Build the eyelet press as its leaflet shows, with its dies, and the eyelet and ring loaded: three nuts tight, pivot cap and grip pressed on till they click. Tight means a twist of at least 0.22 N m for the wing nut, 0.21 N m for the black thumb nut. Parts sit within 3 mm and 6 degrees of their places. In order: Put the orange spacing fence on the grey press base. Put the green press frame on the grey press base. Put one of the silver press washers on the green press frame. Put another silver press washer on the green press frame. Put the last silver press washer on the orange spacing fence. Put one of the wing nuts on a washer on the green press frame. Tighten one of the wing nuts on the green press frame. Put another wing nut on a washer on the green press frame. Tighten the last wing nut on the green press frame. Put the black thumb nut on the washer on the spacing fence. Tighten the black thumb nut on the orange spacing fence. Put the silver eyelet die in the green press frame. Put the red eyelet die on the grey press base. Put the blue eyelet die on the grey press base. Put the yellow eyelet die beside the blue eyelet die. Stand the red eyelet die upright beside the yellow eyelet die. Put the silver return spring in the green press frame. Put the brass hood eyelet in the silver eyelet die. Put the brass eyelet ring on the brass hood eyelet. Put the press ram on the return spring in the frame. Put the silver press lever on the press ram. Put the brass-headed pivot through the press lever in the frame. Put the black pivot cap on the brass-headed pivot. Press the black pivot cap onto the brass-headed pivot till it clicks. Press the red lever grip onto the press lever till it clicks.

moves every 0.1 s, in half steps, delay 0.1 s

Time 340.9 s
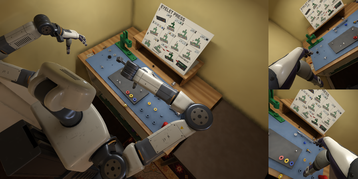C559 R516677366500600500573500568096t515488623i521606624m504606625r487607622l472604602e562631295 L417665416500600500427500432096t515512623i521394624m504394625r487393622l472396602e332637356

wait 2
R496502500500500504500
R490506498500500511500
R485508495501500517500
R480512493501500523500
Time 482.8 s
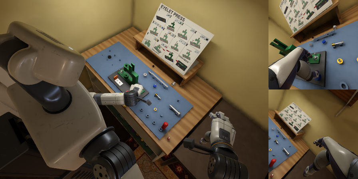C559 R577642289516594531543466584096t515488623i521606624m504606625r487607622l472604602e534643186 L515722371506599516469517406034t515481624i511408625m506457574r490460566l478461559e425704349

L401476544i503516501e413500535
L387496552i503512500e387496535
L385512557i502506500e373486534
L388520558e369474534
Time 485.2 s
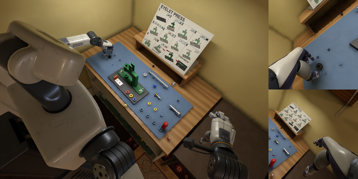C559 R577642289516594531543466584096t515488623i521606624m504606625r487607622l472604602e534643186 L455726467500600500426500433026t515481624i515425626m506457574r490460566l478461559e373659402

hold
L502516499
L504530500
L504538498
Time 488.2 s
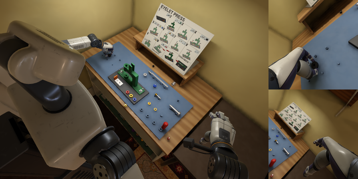C559 R577642289516594531543466584096t515488623i521606624m504606625r487607622l472604602e534643186 L455728465500600501426500433013t515473624i515434625m506456569r490460561l479460555e374661401

L466460399m500500497l500500498
L470490378
L482502371499500498500m500500497r500499497l500499498
L497506371
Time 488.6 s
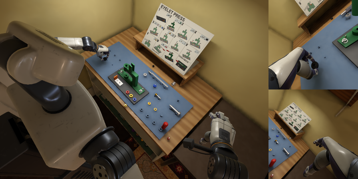C559 R577642289516594531543465584096t515488623i521606624m504606625r487607622l472604602e534643186 L449721445500600501426501433013t515473624i515434625m507456566r490460559l479460553e360647399

L510506370
L521504370m500499498r500499499l500499499
L530502370
L538500375
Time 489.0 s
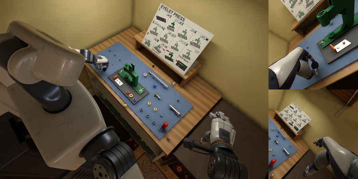C559 R577642289516594531543466584096t515488623i521606624m504606625r487607622l472604602e534643186 L452722419501600501426501433013t515473624i515434625m507456563r490458557l478459551e355647393

L547498376500500500500r499499499
L557492384
L568484395
L579472436
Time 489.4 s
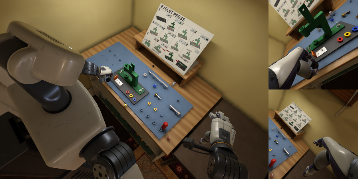C559 R577642289516594531543466584096t515488623i521606624m504606625r487607622l472604602e534643186 L460721398501600501426502433014t515473624i515434625m507455563r490458556l478458551e358667383

L589458495
L581472542
L562510554
L537540541499500498500
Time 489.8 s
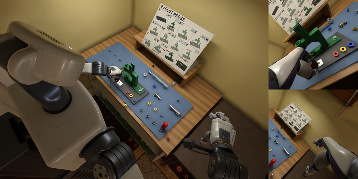C559 R577642289516594531543466584096t515488623i521606624m504606625r487607622l472604602e534643186 L477715394501600502426502433014t515473624i515434625m507455563r490458556l478458551e376682382

L516548522e507506497
L503536507
L499520503
L500506500
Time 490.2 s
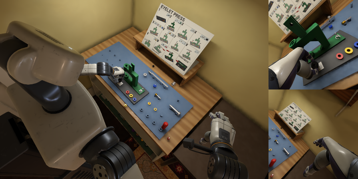C559 R577642289516594531543466584096t515488623i521606624m504606625r487607622l472604602e534643186 L481723399501600501426502433014t515473624i515434625m507455563r490458556l478458551e380684383

hold
hold
L498506501498502501500
L498512501496502500500
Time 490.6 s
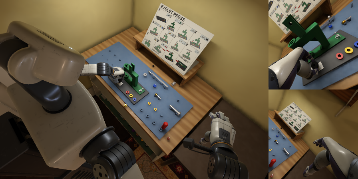C559 R577642289516594531543466584096t515488623i521606624m504606625r487607622l472604602e534643186 L482723399501600501426502433014t515473624i515434625m507455563r490458556l478458551e379684382

L499514503
L500512500
L500512500
L500514500
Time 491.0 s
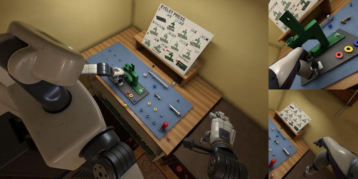C559 R577642289516594531543466584096t515488623i521606624m504606625r487607622l472604602e534643186 L481726399501600499425501433014t515473624i515434625m507455563r490458556l478458551e379684382

L500514500
L500512500
hold
hold
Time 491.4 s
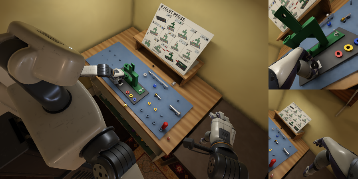C559 R577642289516594531543466584096t515488623i521606624m504606625r487607622l472604602e534643186 L481728400501600499426501433013t515473624i515434625m507455563r490458556l478458551e379684381

hold
Lt501493498i501507498
Lt500501500i500501500
L500500500t500502500i500498500
Lt500504500i500496500
Lt500509500i500491500m500501503r500501502l500501501
Li500491500m500501506r501503503l501503503
Lt500505500i500495500m500500507r500502506l500501504
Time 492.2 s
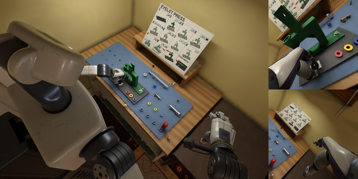C559 R577642289516594531543466584096t515488623i521606624m504606625r487607622l472604602e534643186 L481728399501600499426501433021t515478624i515429625m507456563r490458556l478458551e379684381

Lm500500506r500501504l500501503
L500498500500492500500m500500505r500500503l500500502
L499496498501476502500m500500504r500500502l500500503
L501496497501458502500r500500502
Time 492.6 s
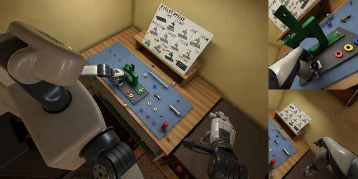C559 R577642289516594531543466584096t515488623i521606624m504606625r487607622l472604602e534643186 L481728400501600499427501432028t515483624i515423625m507456571r490460562l478460555e379685381

L501500497501446502500r500500502l500500503
L501504497500440500500r500500502l501500502
L501506497501438502500r500500502
L499506498501438502500r500500502l501500501e561538450
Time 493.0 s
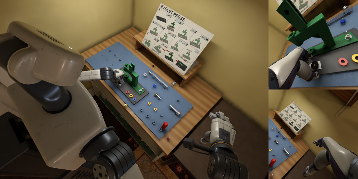C559 R577642289516594531543466584096t515488623i521606624m504606625r487607622l472604602e534643186 L481728399501600500453500412028t515483624i515423625m507456574r490460564l478460559e386693372

L499506498501438502500
L506504489501450502500
L519502472501472502500
L524500464
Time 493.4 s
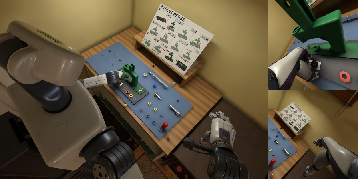C559 R577642289516594531543466584096t515488623i521606624m504606625r487607622l472604602e534643186 L481729399501600500487500401028t515483624i515423625m507456574r490460566l479460559e398700362

L521500467
L509502470i500505500
L495502474i500508500
L482502477i500509500e481500495
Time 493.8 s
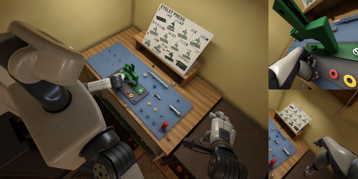C559 R577642290516594531543466584096t515488623i521606624m504606625r487607622l472604602e534643186 L485729393500600500495500400031t515483624i515418625m507456574r490460566l479460559e403702359

L471502482i499510499e471496499
L460502493i498508499
L454502504i496507499
L460502517i496498500
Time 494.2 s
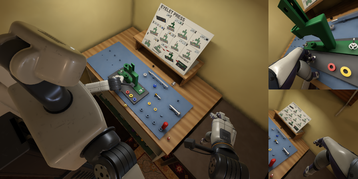C559 R578642289515594531543466584096t515488623i521606624m504606625r487607622l472604602e534643186 L483729389501600500493500400024t515483624i518431625m507456574r490460566l479460559e399702358

L473504524i497492501
L490504528i498489501
L504504529i498487501
L517504525i498485502
